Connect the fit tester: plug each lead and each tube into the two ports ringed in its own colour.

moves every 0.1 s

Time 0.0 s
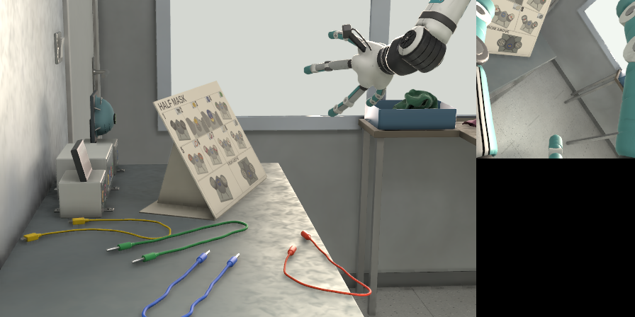C513 R560547680453529583588516544158t500410647i585472647m553573647r447573647l415472647e648448653

R501499501t500501500i498501500m499499500r501499500l502501500
Rt500502500i496502501m497496501r502497500l504502501
Rt500522506i486504504m492488504l514504504
Rt500522506i486504504m492488504r503496501l514504504
Rt500522505i486504503m492488503r503495501l514504503
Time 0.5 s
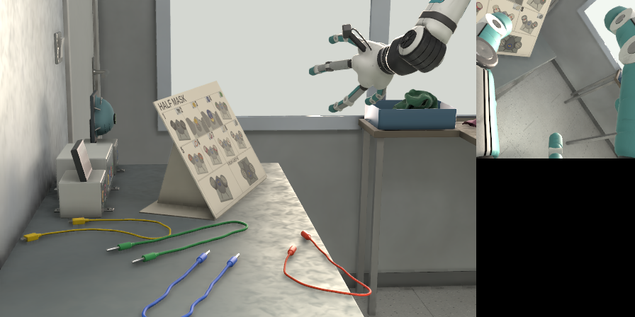C513 R561546680453529584588516544140t500429652i573476650m546562650r450569647l427476650e648448653

Rt500525502i486505503m491488503r503495501l514505503
Rt500528499i486505502m491488502r503496501l514505502
Rt500529496i486505501m491488501r503496500l514505501
Rt500528493i486505501m491488501r503496500l514505501
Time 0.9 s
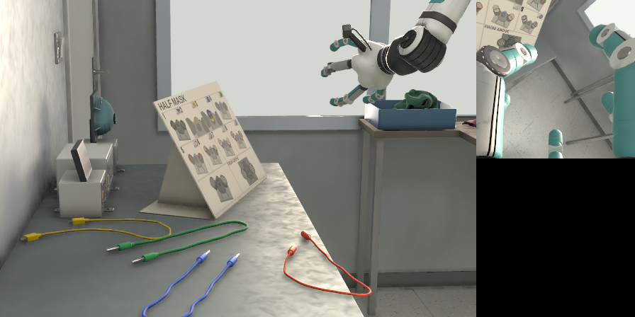C513 R561546680453529584588516544103t500461651i557481652m536549652r454563648l443481652e648448653

Rt500527490i486504500m491489500l514504500
Rt500525488i486504499m493490499r503496500l514504499
Rt500523487i486504499r503496500l514504499
Rt500518489i487505498m497495499l513505498
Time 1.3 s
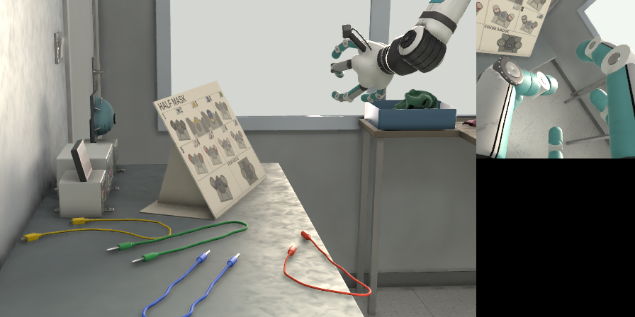C513 R561546680453529584588516544070t500492637i542486652m528538651r457559648l458486652e648448653

Rt500515491i487505497m497496498r503497499l513505497
Rt500513492i487504497m497496498r503497499l513504497
Rt500513491i488504496r503497499l511503497
R501499503t500512491i489503497m497497498r502496499l510503498
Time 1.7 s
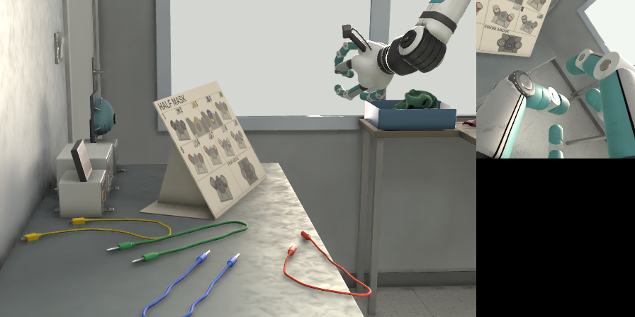C513 R561546680453529584588516544063t500507628i529491649m525534650r460555647l471490649e648448653

Rt500513487m497497498l509503498
Rt500513482m497497498l507502498
Rt500513484m498497498
Rt500508487
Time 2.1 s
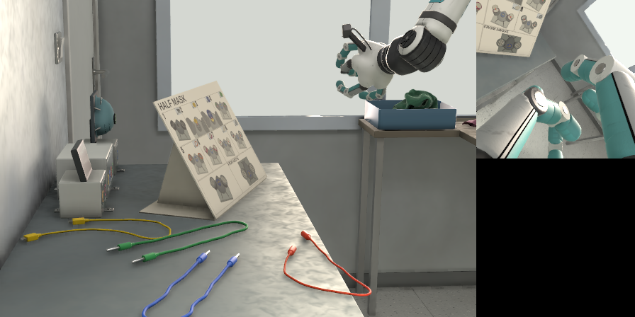C513 R561546680453529584588516544069t500525608i522493647m522530647r461553646l480493646e648448654

R501499501t500504491
R501494501t500502494e500495500
R501486501t500501495e500487500
R501479501e501480501
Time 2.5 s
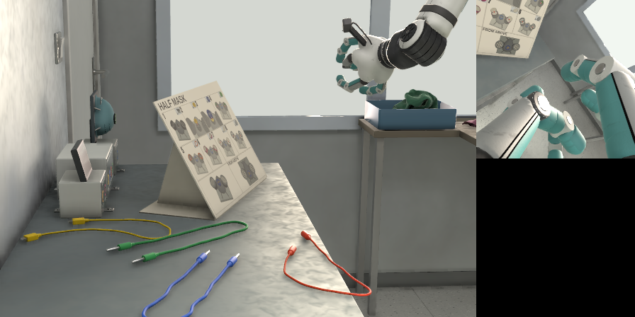C513 R561542680453529584588516544070t500528600i521493646m521530647r461553646l480493646e648446654

R501474502e503478502
R501474502e504478502
R501477501t500500501e501479501
R501480501e499480499
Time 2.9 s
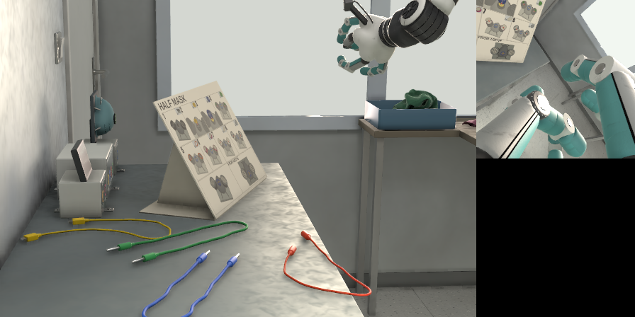C513 R561532680453529583588516544071t500528599i521493646m521530647r461553646l480493646e650436654

R501481501e498480499
R501485502e495481498
R500492502e495488498
R500498501
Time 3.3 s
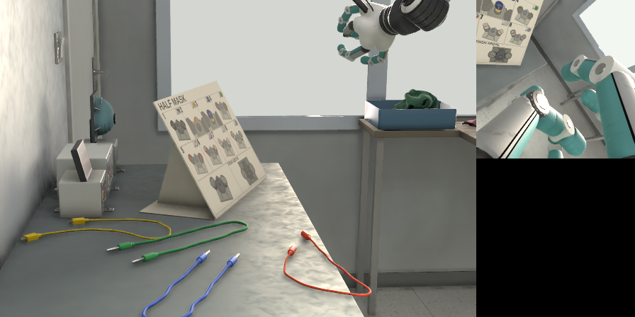C513 R561527680453529583588516544071t500528600i521493646m521530647r461553646l480493646e648429654

hold
hold
hold
Rm496494500r505494500l506502500
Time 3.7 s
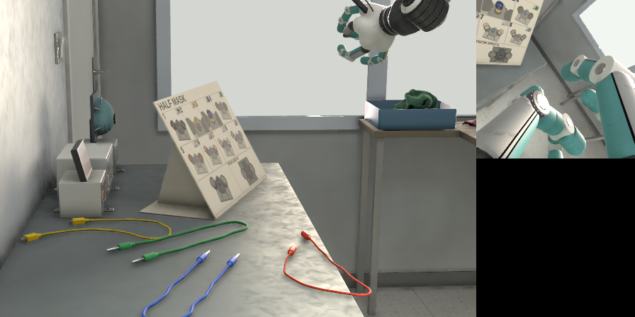C513 R561527680453529584588516544070t500528600i521493646m521530647r461552646l480493646e648429653

Rm497495501r507491501l511504495
Rm497495501r503496503l512504494
Rm496495501r507491500l512504493
Rm495494500r508489499l511504493
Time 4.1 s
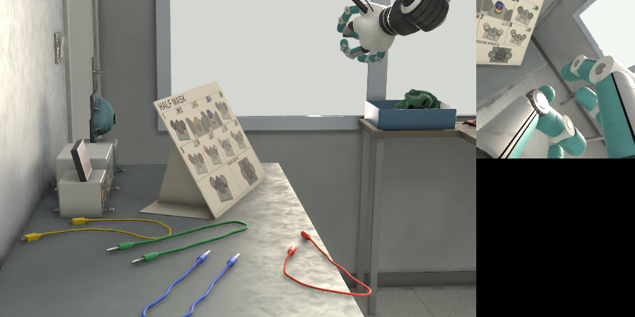C513 R561527680453529584588516544059t500528600i521493646m517524648r468544648l493498641e648429653

Rm495494499r508489499l511504492
Rr508489498l510504492
Rr508489497l510503491
Rr508489497l509503491
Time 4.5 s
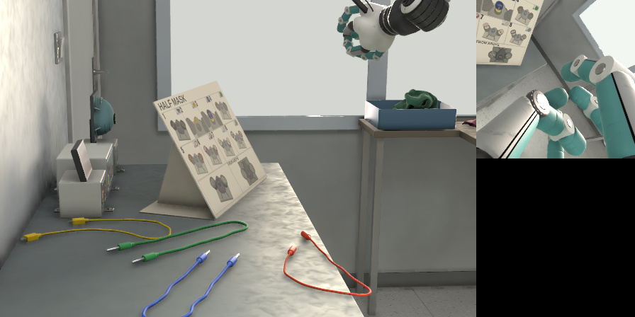C513 R561527680453529584588516544043t500528600i521493646m513519647r478530645l505502631e648429654

Rr508490496l509503491
Rr507490495l509503490
Rr507490495l508502490
Rt500500499r507490494l508502489
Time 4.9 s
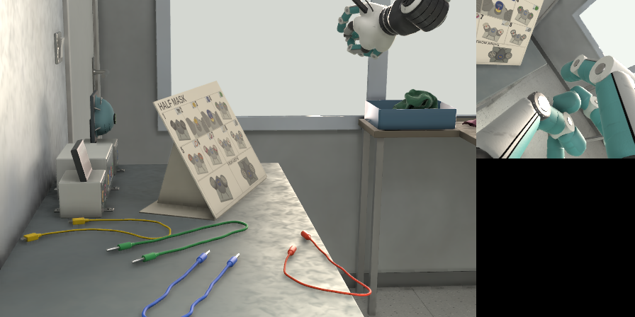C513 R561527680453529584588516544034t500528600i521493646m513519647r486519640l514505621e648429654

Rr507491494l507502489 B504496498
Rt500500501r507491494l506502490 B510488493
Rr506491493l505502491 B518480488
Rr506492493l505501491 B525472484
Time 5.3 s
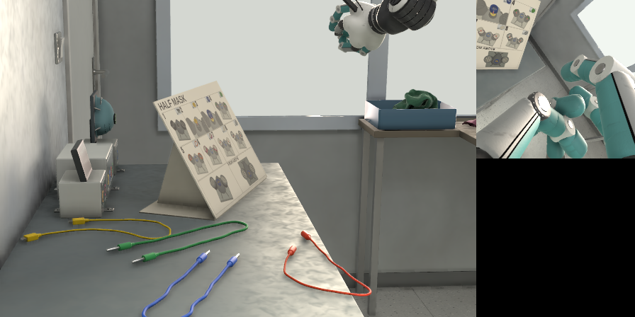C513 R555527687455529585589517542026t500529598i521493646m513519647r494508633l516506617e643429657

Rr506492492l505501491 B531465480
Rr506492492l505501491 B535459476
Rr505492492l505501491 B539454474
Rr505492492 B542451472
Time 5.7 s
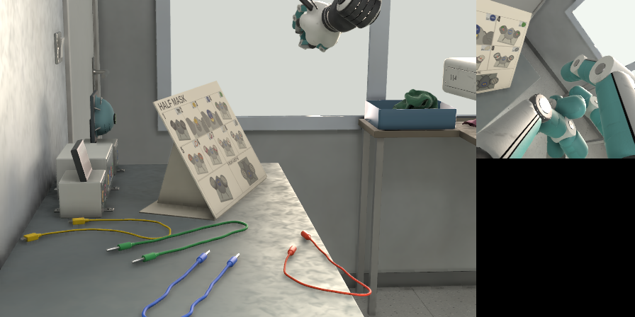C513 R535527709461529588592516535023t500529596i521493646m513519647r497505630l516505615e622429672

Rt500499503r505492491 B544449471
Rl505501491 B543449470
Rt500499504 B542450471
Rl504501491 B540453473
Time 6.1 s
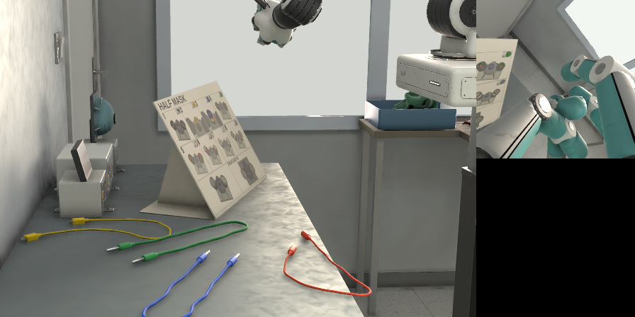C513 R514527738469529591595516527022t500530596i521493646m513519647r498505629l517505614e598429693

Rr504492491 B537457475
Rl504502491 B533463478
Rr504492491l504501491 B528469482
B521476486
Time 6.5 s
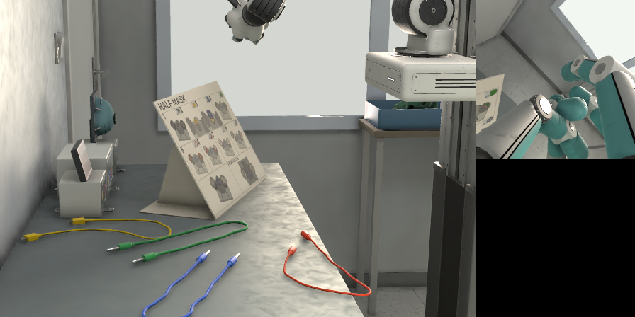C513 R501527759475529592596516521022t500530595i521493646m513519647r499504629l517506613e581429710

Rt500498505 B514484490
Rt500498505 B507492495
hold
Rl504501491
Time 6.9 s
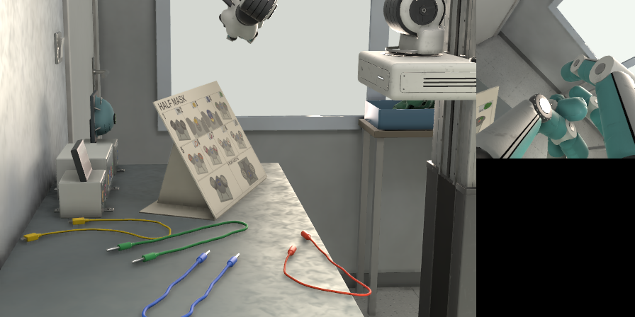C513 R499527764476529593597516520022t500530595i521493646m513519647r499504629l517505612e577429715

hold
R500500501r504492491l504501491
hold
Rl504502491
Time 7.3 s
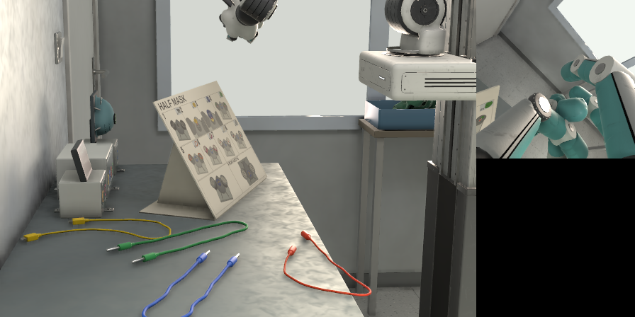C513 R499527763476529593597516520022t500530594i521493646m513519647r500504628l517505612e576429715

hold
hold
R501500501499501502500t500498506
R501501501498503504500
R501503501496505506500
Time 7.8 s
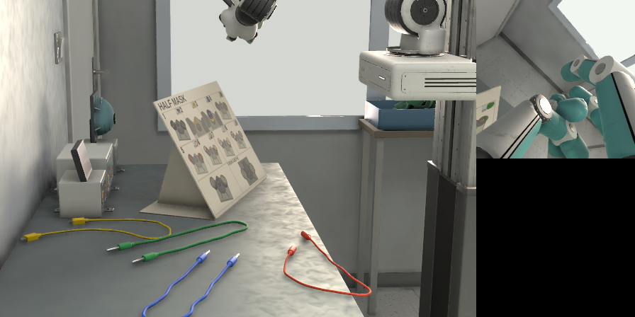C513 R499527763477529593597519518022t500530594i521493646m513519647r500504628l517506612e576429715

R501504501494506508500t500498506r503492491l504501491
R500504501493508511500
R500505501492510514500l504501491
R500507501491511515500r503492491l504501491
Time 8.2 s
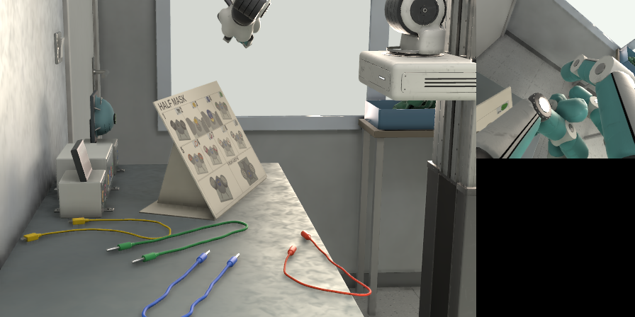C513 R499530763483535592593535504021t500529594i521493646m513519647r500503628l517505611e575430715

R500507500491512516500
R500507499491513516500
R499507498491513516500t500498506
R499508498492513516500
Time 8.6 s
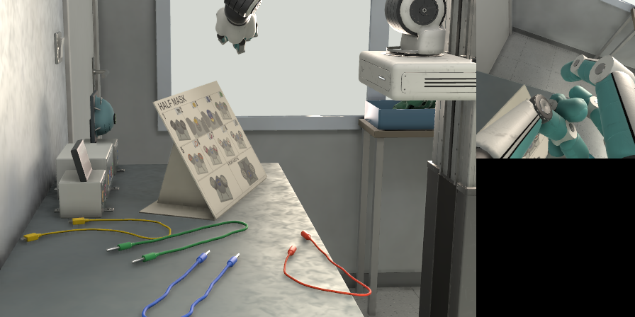C513 R498534762490544589581556481021t500530593i521493646m513519647r500503628l517505611e573430715

R498507498492513516500t500498506
R498507497492514516500t500498507
R498507497492514515500
R498507496492514515500r503492491
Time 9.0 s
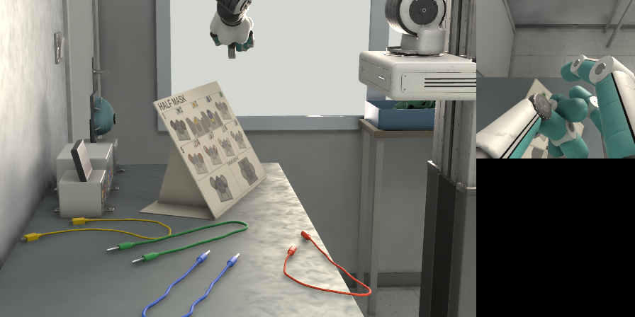C513 R497537761497553585560569459021t500530594i521493646m513519647r500503628l517505611e570431716

R497506496493514515500l504502491
R497506496493515515500l504502491
R496507495493515515500r503492491
R496507494493515515500
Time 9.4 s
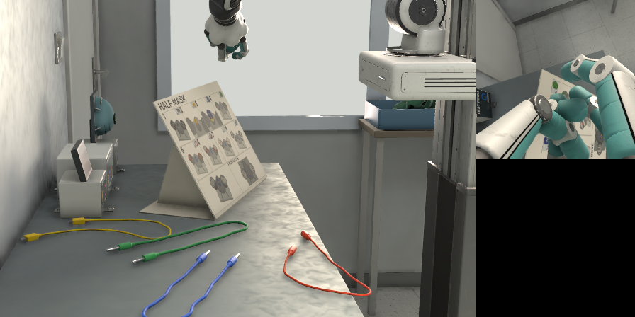C513 R495541758502561579532574442021t500530593i521493646m513519647r500503628l517505611e568432716

R496506494493515515500t500498506
R496505495493516514500
R495505494494516514500t500498506
R494506494494516514500t500498507
